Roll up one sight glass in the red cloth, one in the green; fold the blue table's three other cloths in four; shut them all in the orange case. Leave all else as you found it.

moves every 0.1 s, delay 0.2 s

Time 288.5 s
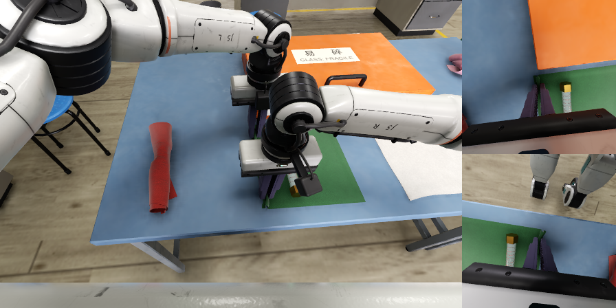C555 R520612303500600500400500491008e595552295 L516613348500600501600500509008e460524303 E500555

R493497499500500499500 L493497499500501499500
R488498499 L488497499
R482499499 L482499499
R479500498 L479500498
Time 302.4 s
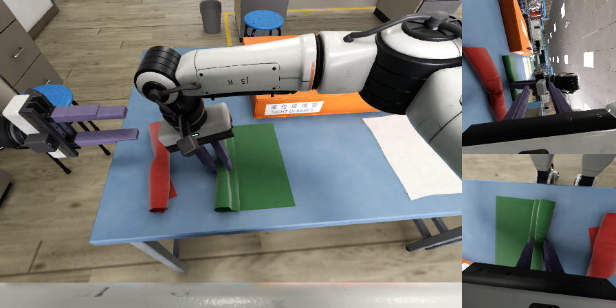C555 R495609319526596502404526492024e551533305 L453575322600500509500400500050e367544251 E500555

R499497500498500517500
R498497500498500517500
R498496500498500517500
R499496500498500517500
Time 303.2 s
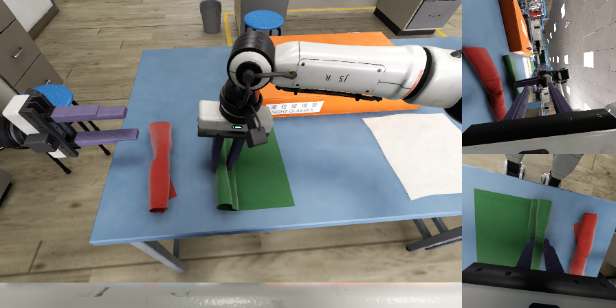C555 R494607319478597498403477492024e582540302 L453575322600500509500400500050e367544251 E500555

R499498500499500517500
R499497499499500517500
R499497499498500517500
R499497500498500517500
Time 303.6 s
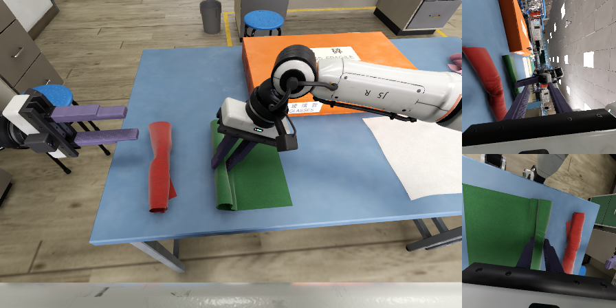C555 R494607319453588496412453492024e596548295 L453575322600500509500400500050e367544251 E500555

R499497500498500517500
R499495500499500517500
R499494500499500517500
R499492500499501517500
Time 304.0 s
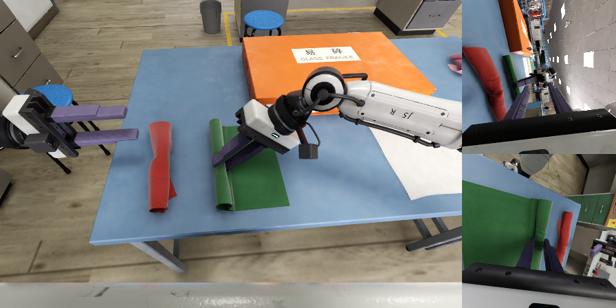C555 R493605318432573493427432494024e605556287 L453575322600500509500400500050e367544251 E500555

R499491500498501518500
R498489500498500518500
R498488500499500517500
R498487500499500517500
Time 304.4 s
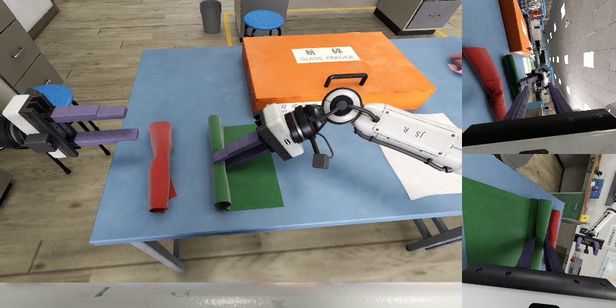C555 R493602318416553493447415496024e610564278 L453575322600500509500400500050e367544251 E500555

R498485500499500517500
R497483499499500517500
R496479499499500517500e487526483
R496476499499500517500e478535479
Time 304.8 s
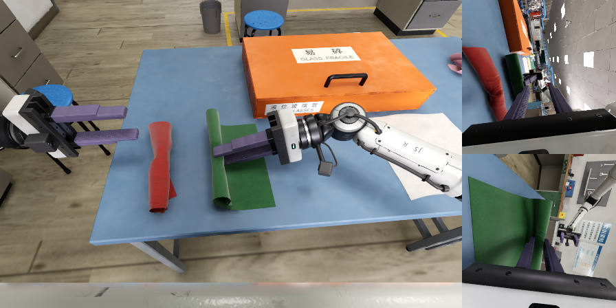C555 R492596319404526492474404498024e609575270 L453575322600500509500400500050e366544251 E500555

R497475500499500516500e473538479
R497475500498500516500e471534481
R497474500498500515500e472526485
R498474500499500513500e475520488
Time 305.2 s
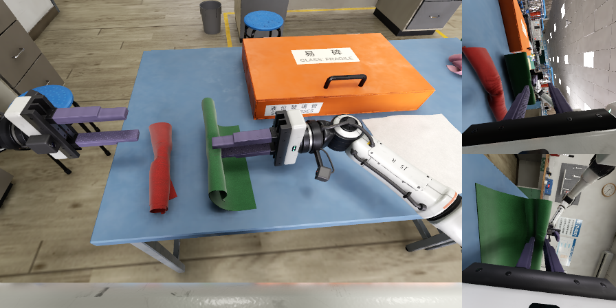C555 R491587318401505491495400499024e602587263 L453576322600500509500400500050e367545251 E500555

R499478500499500511500e479516491
R499481500499500509500e482512493
R499486500500500507500e486509495
R499491499500500505500e490506497
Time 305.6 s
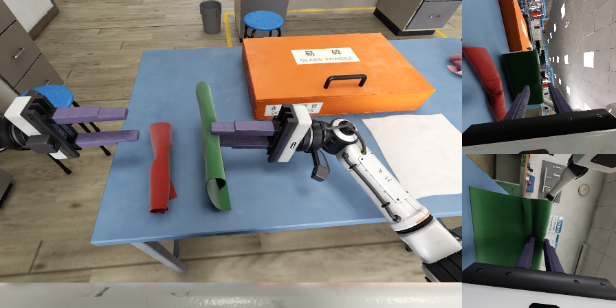C555 R490576318402483491516401502024e589598257 L453576322600500509500400500050e367545251 E500555

R499496500e494503498
hold
hold
hold
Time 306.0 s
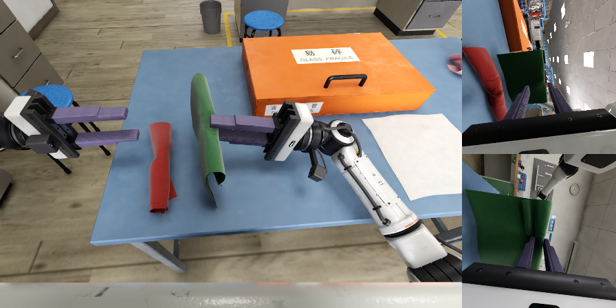C555 R490573318403478492522403502024e587599257 L453575322600500509500400500050e367545251 E500555

hold
hold
R499499499
hold
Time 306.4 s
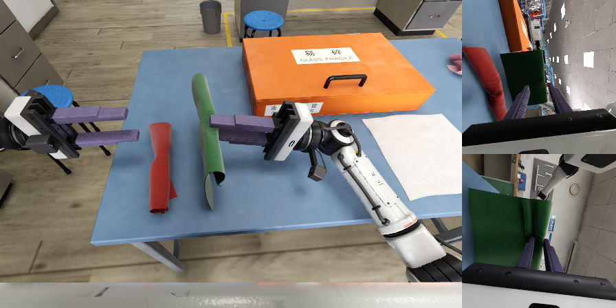C555 R490573318403478492522402502024e587599257 L453576322600500509500400500050e367545251 E500555

hold
hold
hold
hold
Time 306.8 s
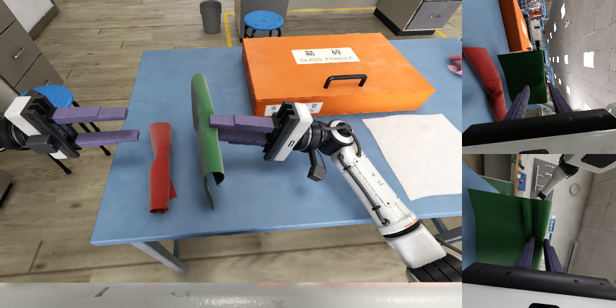C555 R489573318403478492522402502024e587599257 L453576322600500509500400500050e367545251 E500555

hold
hold
hold
hold
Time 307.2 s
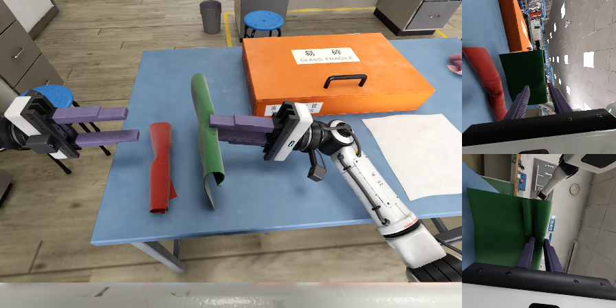C555 R490573318403478492522402502024e587599257 L453576322600500509500400500050e367545251 E500555

hold
hold
hold
hold
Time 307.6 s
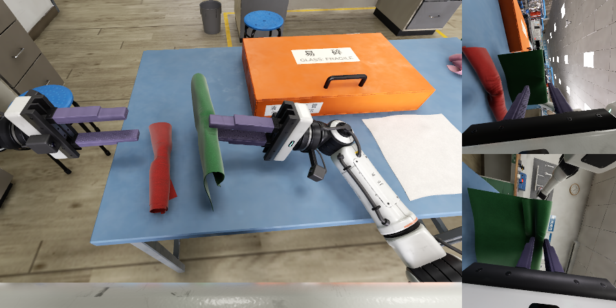C555 R490573318403478492522402502024e587599257 L453576322600500509500400500050e367545251 E500555

hold
hold
hold
hold
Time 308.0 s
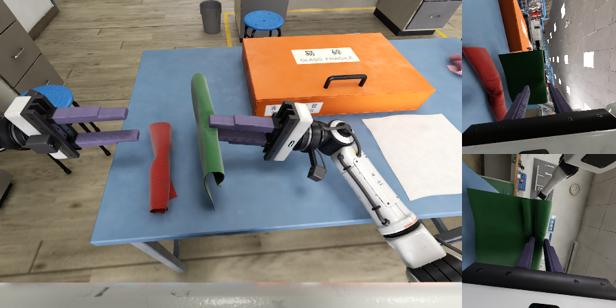C555 R490573318403478492522402502024e587599257 L453576322600500509500400500050e367545251 E500555

L503500500
L506500500500500499500
L510500500500499498500
L514500500500498497497
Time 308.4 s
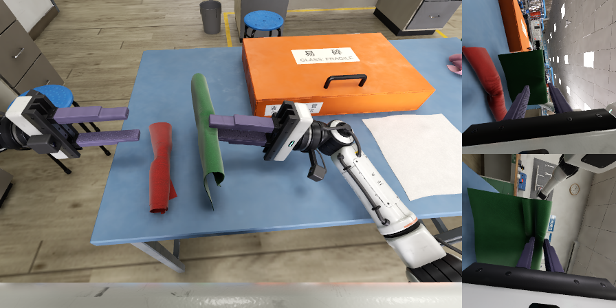C555 R490573318403478492522402502024e587599257 L454576322600500509500400500050e367545251 E500555

L518499500500498496500
L521499500500498495500
L522500501500498495500
L522500501501498496500
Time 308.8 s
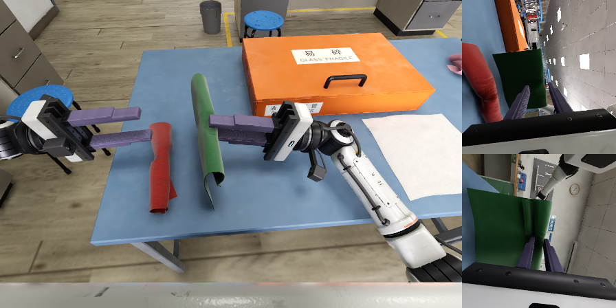C555 R489573318403478492522402502024e587599257 L462575322599494511494400500047e368547253 E500555

L521500501500497496500
L521499501500497495500
L520500501500498496500
L520499501500498497497
